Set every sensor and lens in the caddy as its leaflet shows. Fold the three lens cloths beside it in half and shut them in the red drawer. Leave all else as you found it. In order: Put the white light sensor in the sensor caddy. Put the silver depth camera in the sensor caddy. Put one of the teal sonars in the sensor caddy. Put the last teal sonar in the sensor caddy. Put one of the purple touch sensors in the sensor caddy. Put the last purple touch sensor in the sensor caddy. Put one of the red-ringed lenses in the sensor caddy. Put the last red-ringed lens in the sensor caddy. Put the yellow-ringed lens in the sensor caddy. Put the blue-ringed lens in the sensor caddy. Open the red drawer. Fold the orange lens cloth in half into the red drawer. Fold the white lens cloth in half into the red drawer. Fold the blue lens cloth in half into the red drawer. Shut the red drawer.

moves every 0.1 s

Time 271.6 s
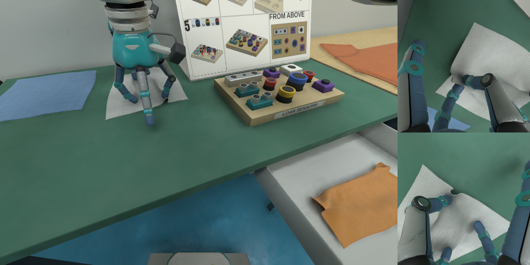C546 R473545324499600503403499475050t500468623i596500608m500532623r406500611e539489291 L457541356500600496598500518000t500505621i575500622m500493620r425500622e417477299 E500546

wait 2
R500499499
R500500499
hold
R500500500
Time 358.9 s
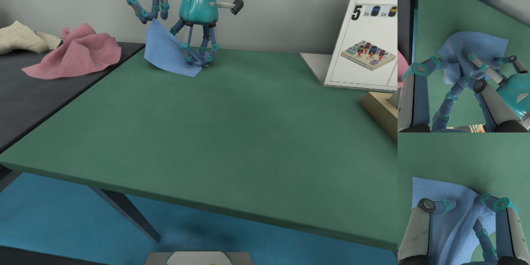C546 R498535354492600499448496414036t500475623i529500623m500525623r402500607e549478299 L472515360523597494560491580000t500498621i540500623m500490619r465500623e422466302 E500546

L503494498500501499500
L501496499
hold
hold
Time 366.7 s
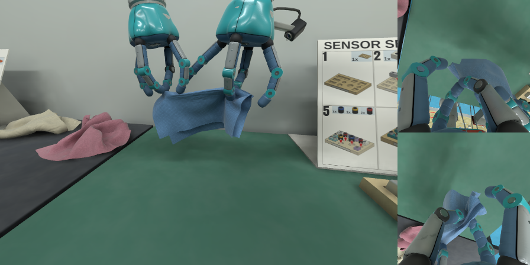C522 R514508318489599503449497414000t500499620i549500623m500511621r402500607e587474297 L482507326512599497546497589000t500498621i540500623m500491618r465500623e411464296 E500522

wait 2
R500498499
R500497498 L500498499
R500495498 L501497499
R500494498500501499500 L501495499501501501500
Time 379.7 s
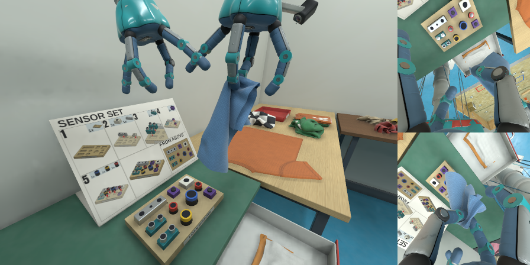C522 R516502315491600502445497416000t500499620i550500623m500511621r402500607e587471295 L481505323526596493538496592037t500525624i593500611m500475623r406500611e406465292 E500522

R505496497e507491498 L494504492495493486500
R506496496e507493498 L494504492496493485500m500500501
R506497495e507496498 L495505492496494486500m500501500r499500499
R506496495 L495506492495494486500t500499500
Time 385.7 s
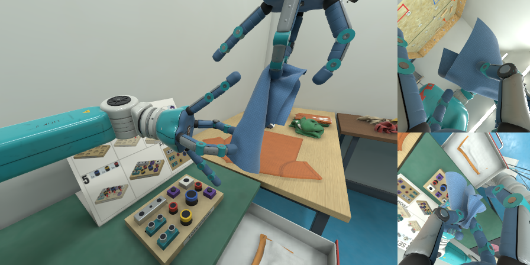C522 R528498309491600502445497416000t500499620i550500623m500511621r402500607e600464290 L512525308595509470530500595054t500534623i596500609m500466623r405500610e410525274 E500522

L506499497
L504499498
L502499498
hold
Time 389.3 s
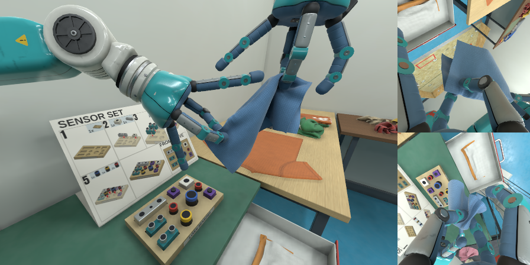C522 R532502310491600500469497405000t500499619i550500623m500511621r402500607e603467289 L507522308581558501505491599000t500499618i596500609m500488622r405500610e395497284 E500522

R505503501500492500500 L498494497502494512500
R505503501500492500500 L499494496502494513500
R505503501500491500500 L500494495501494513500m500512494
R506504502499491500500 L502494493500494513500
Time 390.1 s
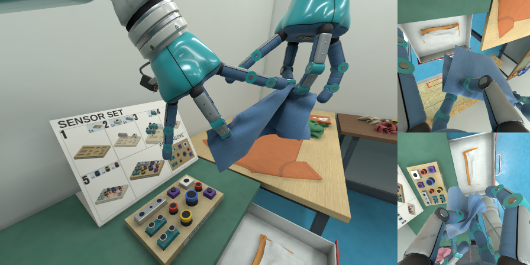C522 R536507313492600496497496400000t500499619i550500623m500511621r402500607e605470288 L508519303553584514489490599000t500500618i596500609m500488622r405500610e407479292 E500522

R507504501499490500500 L508494490497493511500m500512493
R507504502499490500500 L508495491497493511500
R506504502499490499500 L508496491496492510500
R506504501499490499500 L508496491495492509500
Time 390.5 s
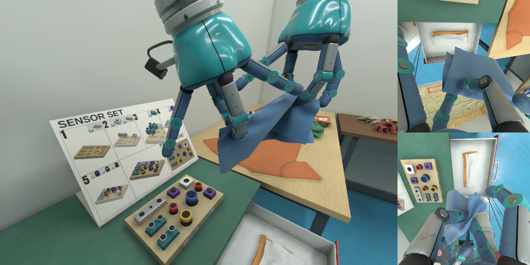C522 R539509314494600493512494401000t500499619i550500623m500511621r402500607e607472287 L511517300537592514479494598000t500500618i596500609m500488622r405500610e418472295 E500522

R506503501499490500500 L509495491495491508500
R507503501499489500500 L510495491495491507500
R507503501499489499500 L511496492495491506500
R506503501499489499500 L511496492495491506500
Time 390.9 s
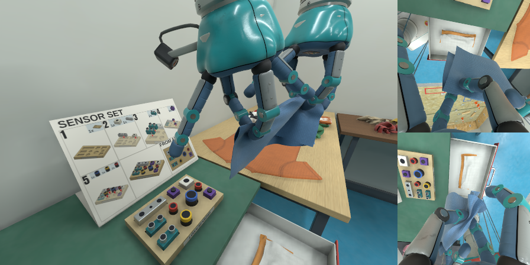C522 R542511314495599491526492404000t500499619i550500623m500511621r402500607e607473287 L515516297527596511468498595000t500500618i596500609m500488622r405500610e428468296 E500522

R505503501499489499500e502498499 L512497491494491506500
R506503500499489499500e502492499 L513497491494490505500
R507503500499488499500e502491499 L514497491494490504500
R506503501499488499500 L514496492494490504500
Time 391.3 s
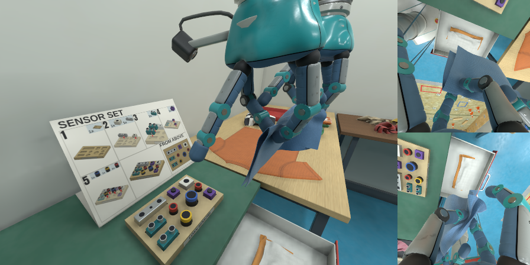C522 R545513315499599488544490411000t500499619i550500623m500511621r402500607e608472286 L521515293518598505453504588000t500500618i596500609m500488622r405500610e438466296 E500522

R505502501499490499500 L512497493495491503500
R505502500499492499500 L511498494496493502500
R503501499499493499500 L508498495497495501500
R502500499500495499500 L506498496498496501500
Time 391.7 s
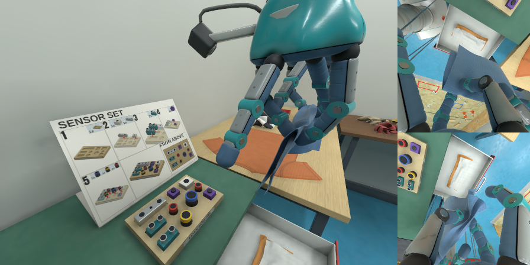C522 R547515315502599487553488416000t500499619i550500623m500511621r402500607e608472286 L525515291514599501445507583000t500500618i596500609m500488622r405500610e445466295 E500522

R501499499500497499500 L503499498499497501500
L501499498
hold
hold
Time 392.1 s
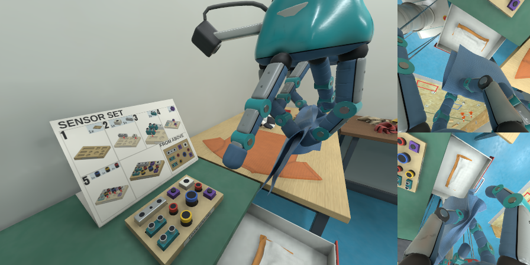C522 R547515315503599487556487418000t500499619i550500623m500511621r402500607e608472286 L525515290513599500443507582000t500500618i596500609m500488622r405500610e446465294 E500522

hold
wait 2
Li493500506
Li487500509
Li487500509
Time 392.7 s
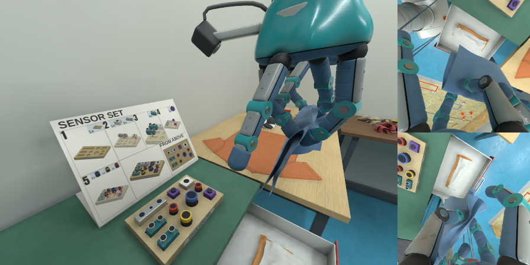C522 R547515315503599487555487418000t500499619i550500623m500511621r402500607e608472286 L525515291514599501443507582000t500500618i587500616m500488622r405500610e446465294 E500522

Li487500508
Li486500507
Li488500506
Li491500503
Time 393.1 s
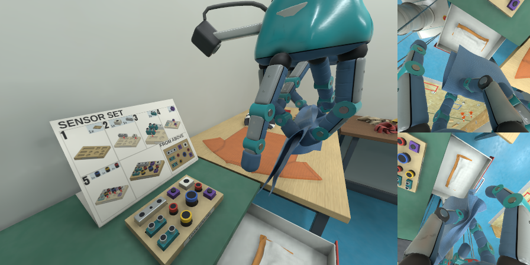C522 R547515315503599487555487418000t500499619i550500623m500511621r402500607e608472286 L525515291514599501443507582000t500500618i573500623m500488622r405500610e446465294 E500522

Li494500502
Li495500501
Li495500501
Li495500501
Li495500501
R500499499 L500499499i495500500
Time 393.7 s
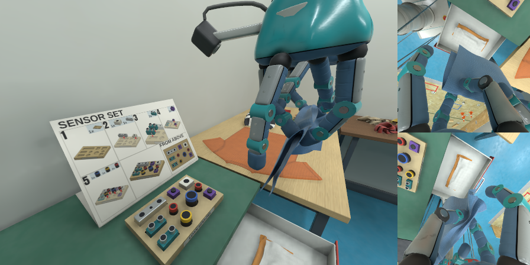C522 R547515315503599487555487418000t500499619i550500623m500511621r402500607e608472286 L525515291514599501443507582000t500500618i565500625m500488622r405500610e446465294 E500522

R500502499e500507501 L500502499i496500500e499501500
R500508499e500518501 L500508499i496500500e500505500
R500515499e499527501 L500515499i495500500e500512500
R500520500e499531501 L501520499i495500500e500517500
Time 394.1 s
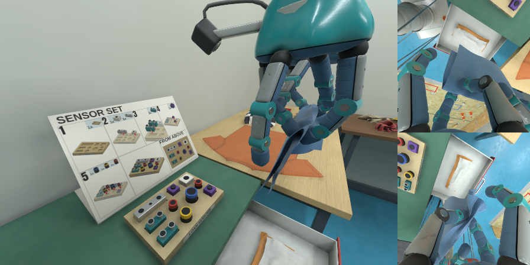C522 R547514316503599487555487418000t500499619i550500623m500511621r402500607e608474287 L525515291514599501443507582000t500500618i558500625m500488622r405500610e446464294 E500522

R500525500e499533501 L500525499i495500500e500521501
R500524499e499531501 L500524499i496500499e499521501
R500520499e500527501 L500521499i496500499e500520501
R500520499e500527501 L500520499i496500499e500520501
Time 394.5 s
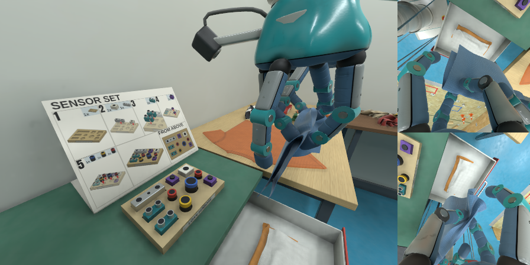C522 R547516316503599486555487418000t500499619i550500623m500511621r402500607e607479287 L526516290514599501443507582000t500500618i553500625m500488622r405500610e446464295 E500522

R500522499e500528501 L500521499i495500499e500521501
R500521499e499528501 L500521499i495500499e500521501
R500518499e499524501 L500518499e499519501
R499516499e500522501 L500517499e499517501
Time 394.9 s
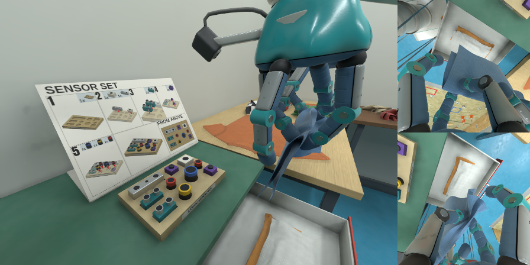C522 R547516315503599486555487418000t500499619i550500623m500511621r402500607e607480287 L526516290514599501443507582000t500500618i547500624m500488622r405500610e446463295 E500522

R500518499e500523501 L500518499e499518501
R500517499e500523501 L500517499499500500500e500518502
R500516499e500521501 L500516500e499516501
R500516499e500522501 L500516499e500516501
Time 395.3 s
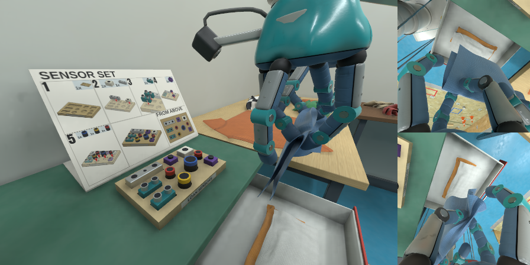C522 R547516315503599487555487418000t500499619i550500623m500511621r402500607e607481288 L526516290514599500443508581000t500500618i547500623m500488622r405500610e446462295 E500522

R500515499e500522502 L500515499e500516501
R500510499e499520503 L500510499e500514501
R500503499e499512502 L499504499501500500500
Re500504500
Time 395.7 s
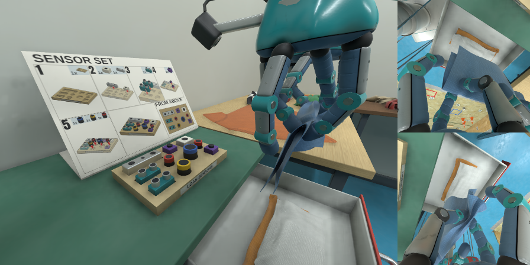C522 R547513315503599486555487418000t500499619i550500623m500511621r402500607e606481289 L525513290514599500443508582000t500500618i547500623m500488622r405500610e446459296 E500522

hold
hold
hold
hold
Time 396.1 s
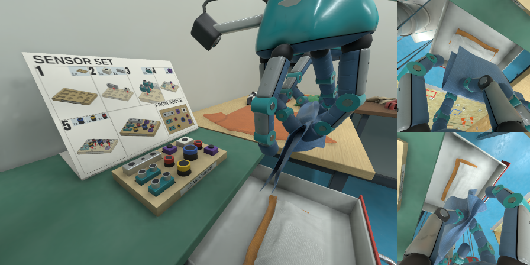C522 R547513315503599487555487418000t500499619i550500623m500511621r402500607e606482289 L525513290514599501443508582000t500500618i547500623m500488622r405500610e446459296 E500522

hold
hold
hold
hold
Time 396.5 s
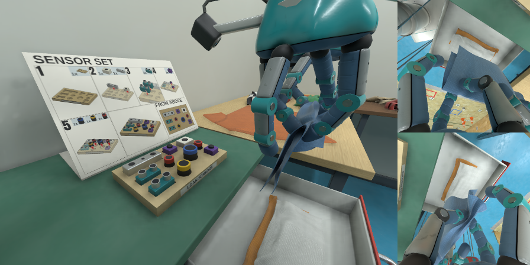C522 R547513315503599486555487418000t500499619i550500623m500511621r402500607e606482289 L525513290514599501443508582000t500500618i547500623m500488622r405500610e446459296 E500522

hold
hold
hold
hold
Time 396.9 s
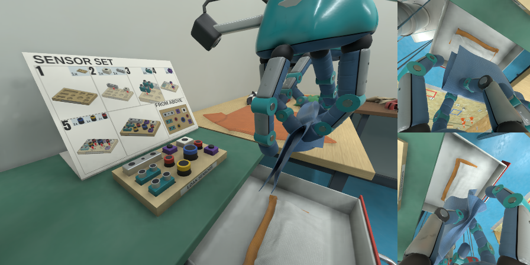C522 R547513315503599486555487418000t500499619i550500623m500511621r402500607e606482289 L525513290514599500443508582000t500500618i547500623m500488622r405500610e446459296 E500522

hold
R501501498 L502501497
R503503496e506497497 L504503496499499499500
R507506494499500499500e511491495 L507506494498498498500
